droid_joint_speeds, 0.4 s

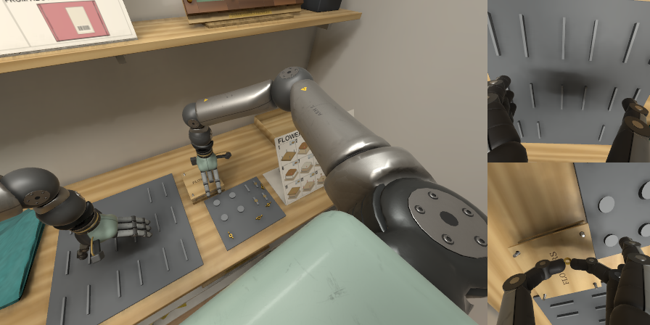R joints 93 28 -113 83 -69 5 -16, 579 -182 78, -1 0 -100, -95 31 1, 6, tips 0 -14 129, 23 83 143, 0 10 130, -23 87 141. L joints 100 36 -117 108 -68 1 64, 491 184 106, 0 1 -100, 12 99 1, 126, tips 0 92 134, 23 -90 136, 0 -90 136, -23 -90 137. Torso joints 771. Base. Head -34 49. Camera 121 -44 695, 54 -37 -75, -56 -83 0

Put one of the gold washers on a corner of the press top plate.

[-0.08, -0.70, 0.00, -1.10, -0.09, 0.34, 0.11, 1.00, 0.000, 0.000, 0.000, 0.000, 0.000, 0.000, 0.000, 0.000, 0.000, 0.000, -0.004, 0.002, -0.01, 0.00, 0.00, 0.00, 0.01, -0.01, 0.00, 0.00, 0.000, 0.000, 0.000, 0.000, 0.000, 0.000, 0.000, 0.000, 0.000, 0.000, 0.000, 0.000, 0.005, 0.000, 0.000, 0.000, 0.00, 0.00]
